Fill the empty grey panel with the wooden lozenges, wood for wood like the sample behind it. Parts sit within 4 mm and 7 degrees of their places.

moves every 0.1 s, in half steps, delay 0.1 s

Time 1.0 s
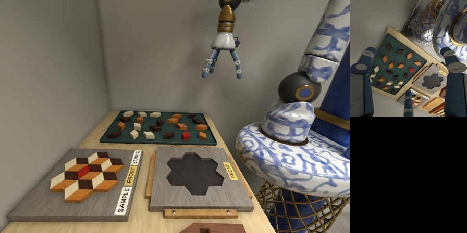C524 R548523419500600499513499401142t500418647i571541647m429541647e616443379

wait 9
R498500499
R492504491t500506500i495497500m505497500
R487506484t500512500i490494500m510494500
R490504490t500511500i490494500m510494500
Rt500509499i491495499m509495499
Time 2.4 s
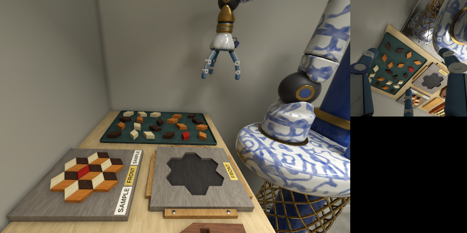C524 R546524416500600499513499401130t500427647i563536647m437536647e616443380

Rt500506500i491495500m509495500
Rt500505500i490495500m510495500
Rt500506500i490494500m510494500
Rt500507500i490494500m510494500
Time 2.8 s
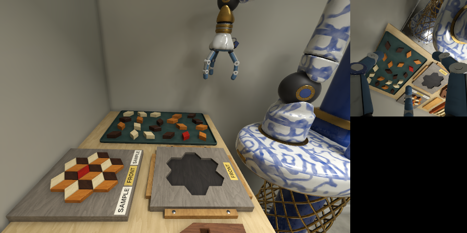C524 R546524416500600499513499401108t500435647i552530647m448530647e616443380

R497502497500502500500t500508500i490494500m510494500
R490504490500506500500t500508500i490494499m510494499
R479510475500514500500t500508500i490494495m510494495
R469518459500522500500t500508500i490494491m510494491
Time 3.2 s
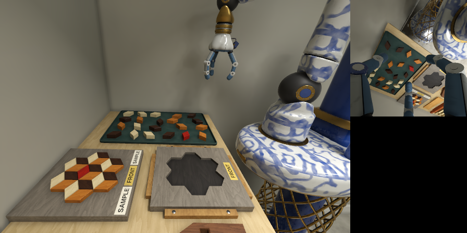C524 R545524415500600499511499401086t500444647i542524647m458524647e615443380

R460524444502528501500t500509500i489494487m511494487e482498509
R456528431502534501500t500510496i491495490m509495490e480498512
R457530416500540500500t500512492i496498495m504498495e475498508
R461534406499544502500t500512488i498499498m502499498e471500504
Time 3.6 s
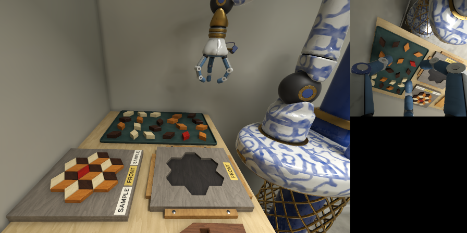C524 R537529404500600501490501401057t500455646i528516634m472516634e611442381

R467536398500544503500t500512490e472500500
R476538393499544502500t500508498i494496497m506496497e471500497
R486536393497544503500t500495505i499499500m501499500e472500493
R494534402497540503500t500497502
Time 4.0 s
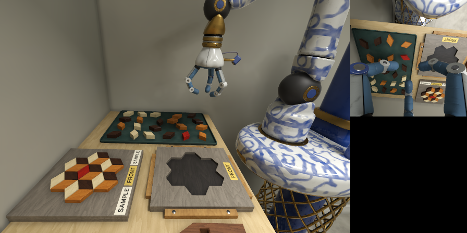C524 R530538379501600502454502411041t500470636i524514631m476514631e602442381

R503530414496536502500t500501495
R507524428497530500500t500505495i498499499m502499499
R507518447497522500500t500509495i490494495m510494495
R507510467497514500500t500502499i501501501m499501501
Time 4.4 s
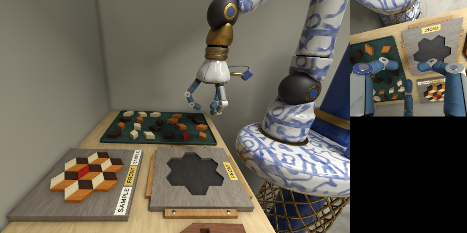C524 R530544361500600501433501426041t500469634i524514632m476514632e598442379

R504504485t500504497i498499499m502499499
Rt500498500i506504503m494504503
hold
hold
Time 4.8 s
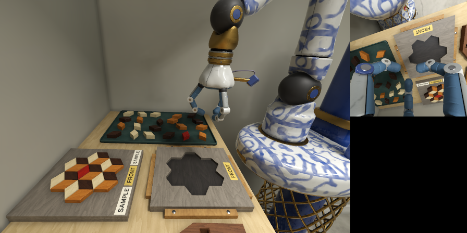C524 R531545358500600500430500429036t500473631i522513631m478513631e598442379

B501501498
B506508488
B513517472
B518523463
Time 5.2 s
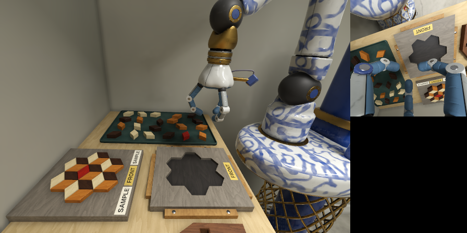C524 R530545359500600500429500430042t500471632i525515633m475515633e597442378

B516520468
B508510484
hold
hold
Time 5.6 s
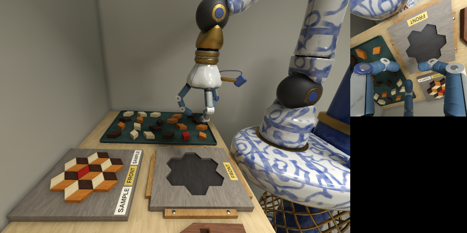C524 R522545357500600500423500436043t500471632i525515633m475515633e592442371

hold
hold
hold
R486508507500496500500
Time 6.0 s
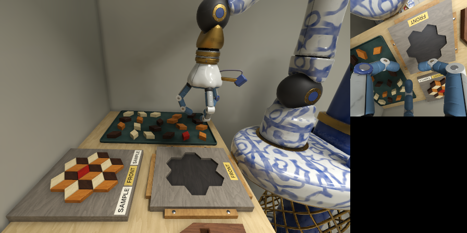C524 R523545358500600500423500436043t500471632i525515633m475515633e592442371

R469518516500492500500
R443532528500484500500
R417544541500478500500
R396554552500472500500
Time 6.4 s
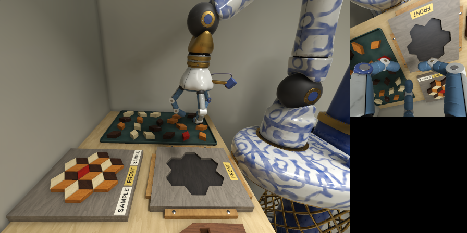C524 R516549361500600500428500431043t500471632i525515633m475515633e584443371

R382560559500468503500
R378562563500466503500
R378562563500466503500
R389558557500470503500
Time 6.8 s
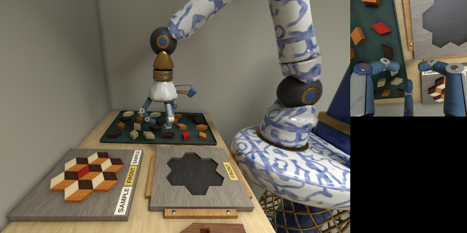C524 R491562373501600500446500416043t500471632i525515633m475515633e557453374

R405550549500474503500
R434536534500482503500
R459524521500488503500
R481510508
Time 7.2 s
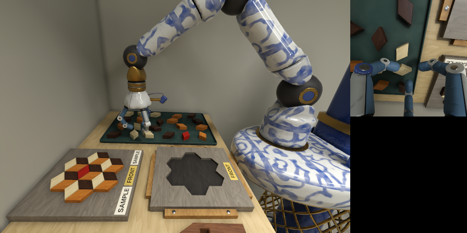C524 R470573384501600499464500407043t500471632i525515633m475515633e538469381

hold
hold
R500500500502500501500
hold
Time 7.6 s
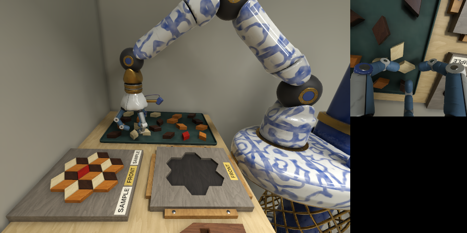C524 R469574385500600500465500406043t500471632i525515633m475515633e538469381

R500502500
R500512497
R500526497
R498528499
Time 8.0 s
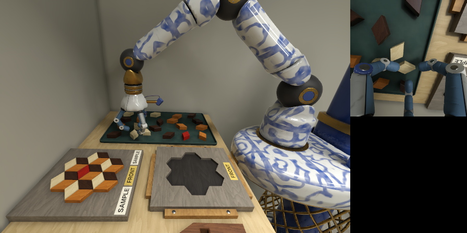C524 R469576385500600500465500406043t500471632i525515633m475515633e536470381

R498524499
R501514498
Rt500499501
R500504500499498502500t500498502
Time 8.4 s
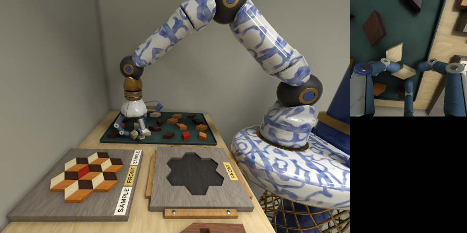C524 R468580384500600501465501406042t500472631i525515633m475515633e535471381

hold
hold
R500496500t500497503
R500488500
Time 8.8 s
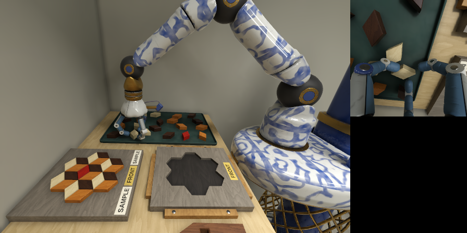C524 R468580384500600501466500406042t500472631i525515633m475515633e535471381

R502482501498502499500
R500480500500506500500t500501499
R497486500500516500500
R497492500500526500500
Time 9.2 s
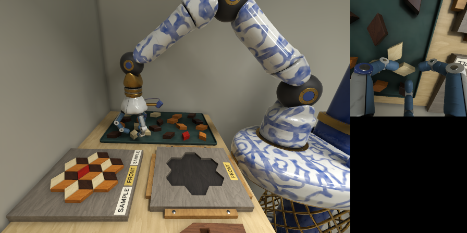C524 R468577384500600500464500407044t500469634i525515633m475515633e537470381

R496498499500540500500
R494500498499552502500
R493500499497558500500
R494500501498560499500
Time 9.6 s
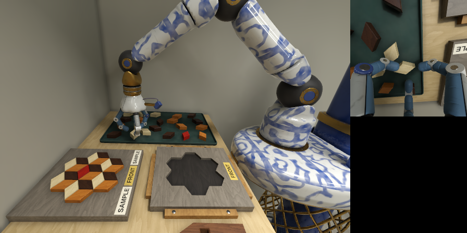C524 R467576384500600500434499425043t500470633i525515633m475515633e536470378

R494500501500560500500
R494500498500560500500
R496500499500554500500
R496500499500546500500
